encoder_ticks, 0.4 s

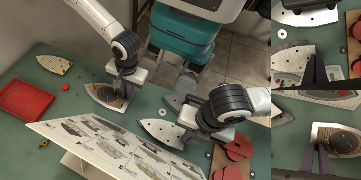R joints 100 20 -112 105 -85 69 74, 404 -54 25, 0 1 -100, 13 -99 -1, 13. L joints 94 46 -100 105 -89 83 -114, 453 208 56, 0 0 -100, -13 99 0, 2. Torso joints 316. Base. Camera 666 118 580, -46 -24 -86, -52 85 4
3190,2280,770,3243,1079,2836,2895,13,3115,2573,915,3238,1033,2988,750,2,316,0,0,2048

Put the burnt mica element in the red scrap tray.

3190,2279,770,3240,1080,2836,2893,0,3115,2573,915,3238,1033,2988,750,0,316,0,0,2048
